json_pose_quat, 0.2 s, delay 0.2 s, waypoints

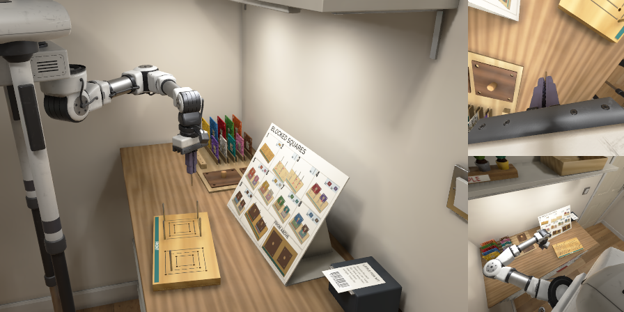R 551 -193 109, 0 1 -100, -96 -28 0, 3. Base. Camera -34 -1385 702, 49 78 -38, 85 -53 0
{"arm": {"position": [0.551, -0.193, 0.109], "rotation": [0.003, -0.798, 0.602, 0.003], "gripper": 0.003}, "base": [0.000, 0.000, 0.000]}

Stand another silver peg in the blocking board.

{"arm": {"position": [0.520, -0.250, 0.109], "rotation": [-0.004, -0.798, 0.603, -0.003], "gripper": 0.000}, "base": [-0.001, 0.000, 0.000]}
